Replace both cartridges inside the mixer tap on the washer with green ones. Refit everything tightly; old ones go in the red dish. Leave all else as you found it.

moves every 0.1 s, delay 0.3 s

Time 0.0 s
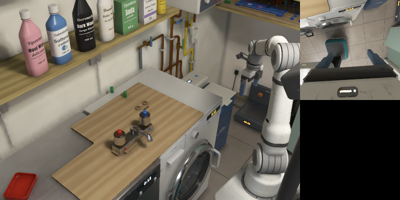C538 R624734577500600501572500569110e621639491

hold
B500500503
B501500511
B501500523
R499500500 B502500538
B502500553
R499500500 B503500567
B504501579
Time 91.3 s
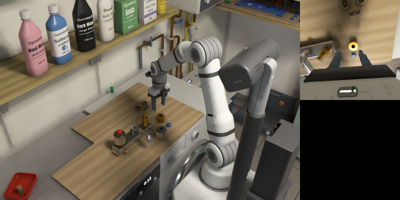C538 R514762575499600500572501569055e554646513

hold
hold
hold
R499507500
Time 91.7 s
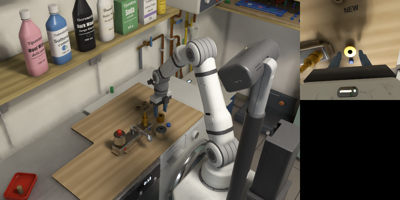C538 R516773577500600500572500569055e551649519

R499514500
R500519500
R500519500
R500516500
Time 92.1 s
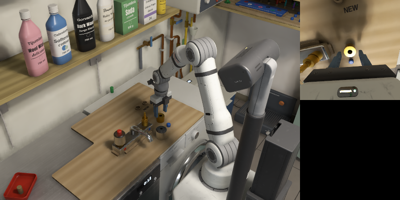C538 R516773577500600500573500569055e551649520

R500511500
hold
hold
R500500500
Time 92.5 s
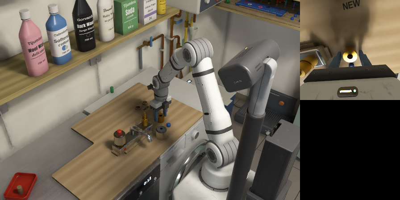C538 R516781577500600500573500569055e548652524

R500500500500500500460
R500500500500500500460
R500500500500500500460
hold
R500500500500500500460
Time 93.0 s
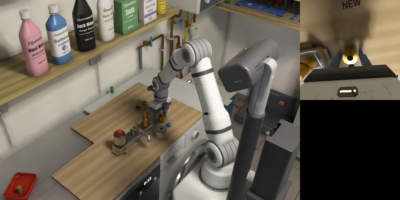C538 R516782577500600500573500569055e548653524

R500500500500500500490
R500500500500500500490
R500500500500500500490
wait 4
R500492500
R500484500500496500500
R500479500500480500500
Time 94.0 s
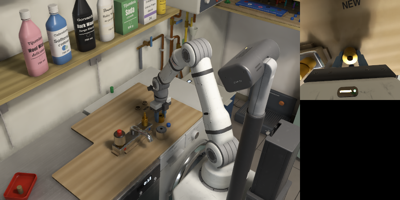C538 R516782577500600500573500569041e548653524

R500479499500461500500
R498475498499451500500
R495471496500449500500
R492469493500448500500
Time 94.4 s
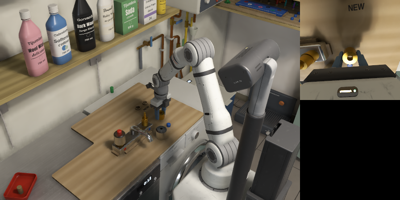C538 R516776577500600500559500581041e549651522

R490470490500448500500
R488471489499448500500
R487473487499448500500
R484475485500448501500
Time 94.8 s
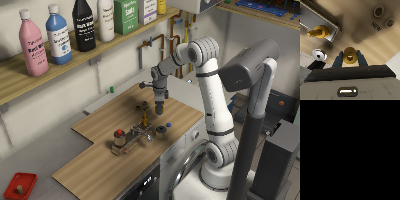C538 R514765574500600500491500600041e552647515

R482478483500448501500
R481481481499449500500
R480484481499449500500
R479489480500448500500
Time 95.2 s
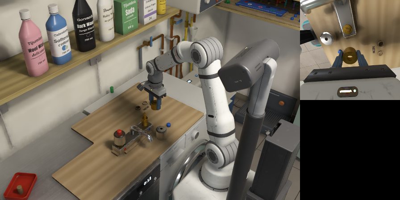C538 R508754569500600500427500568041e554644508

R479494481500448501500
R484502485499448500500
R490508491499452500500
R496514496499469501500
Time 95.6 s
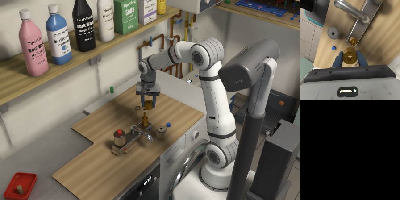C538 R500749561500600500400500503041e554642502

R499517498500487501500
R500518500
R500517500
R500513500
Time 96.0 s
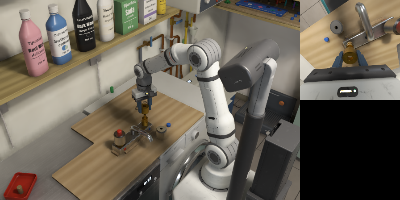C538 R496752557500600500413500450041e551643502

R501510500
hold
R500502500
hold
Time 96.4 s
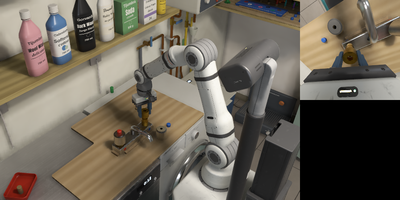C538 R496759557500600500413500450041e549644505

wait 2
R501500500
R501502500
R500505500
R500506499
R500505499
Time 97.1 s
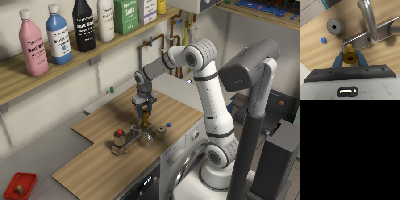C538 R496760557500600500413500450041e548645505

R500505500
R500505500
R500506500
R500505500
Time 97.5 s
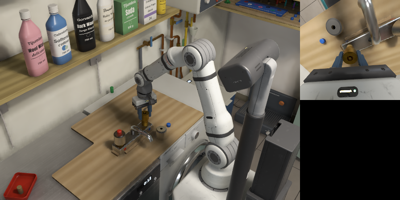C538 R496762557500600500413500450041e547645506

R500505500
R500505500
R500505500
R500505500
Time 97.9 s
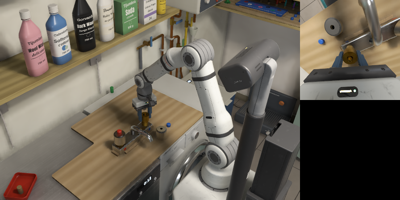C538 R496765557500600500413500450041e546646507

R501505500
R501504500
R500502500
hold
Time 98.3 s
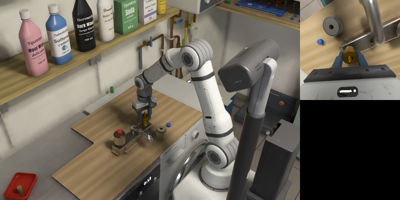C538 R496767557500600500413500450041e545647508

hold
R500502500500523500500
R500502500500546500500
R500502500500558500500
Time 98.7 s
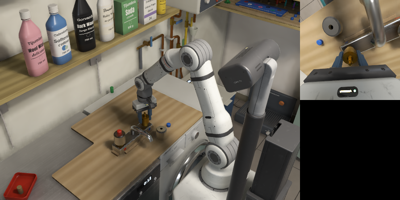C538 R496768557500600500413500450041e545647509

R500502500500559500500
R501502500500560499500
R501502500500560499500
R501502500501560499500
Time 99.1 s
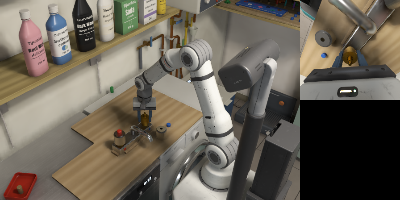C538 R496768557500600500400500507041e545647509

R501502500500559499500
R501502500500559499500
R501502500500560499500
R502502500500560499500
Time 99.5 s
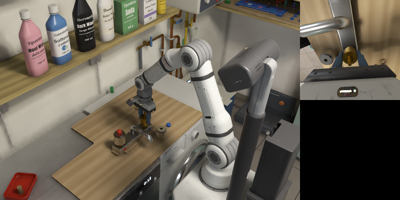C538 R496768557499600500438500578041e545647509

R502502499500560499500
R502502499500559499500
R502502499500559499500
R502502499499560499500
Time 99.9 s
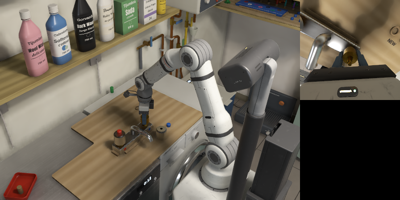C538 R496768558499600500515500599041e545647509

R501502499499560499500
R501502498499560499500
R501502498499559499500
R501502498499559499500
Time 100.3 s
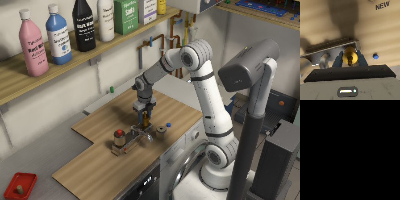C538 R496768558499600501583501556041e545647509

R501502498499560499500
R501502498499560499500
R500502498499560499500
R500502498499560500500
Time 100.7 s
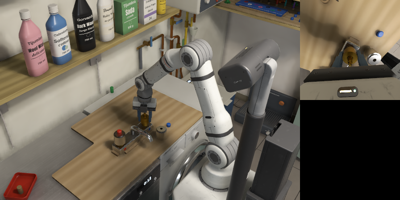C538 R496768558499600501598501478041e545647509

R500502498499560500500
R500502498499559500500
R500502499499559500500
R500502499500560500500
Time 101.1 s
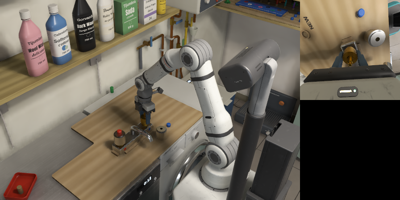C538 R496768558500600501550501413041e545647509

R500502499500556500500
R500502499500537500500
hold
hold
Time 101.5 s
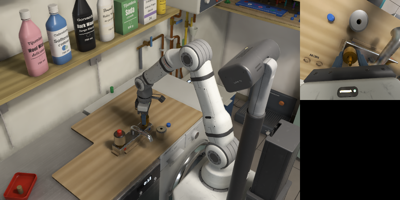C538 R496768557500600501471501404041e545647509

hold
R500500500
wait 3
R500500500500500500510
R500500500500500500509
hold
hold
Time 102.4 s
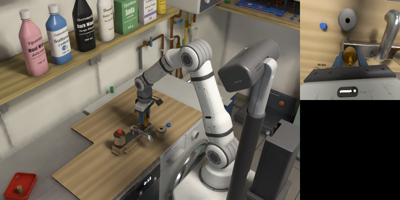C538 R496768557500600500450500413041e545647509

R500500500500492500500
R500501500499472500500
R500501500499453500500
R500501500500444500500
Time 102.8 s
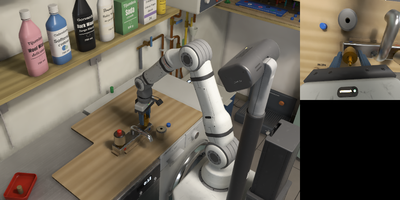C538 R496768557500600500450500413051e545647509

R500500500500442501500
R500499499500442500500
R500499500499442500500
R500500500499442500500
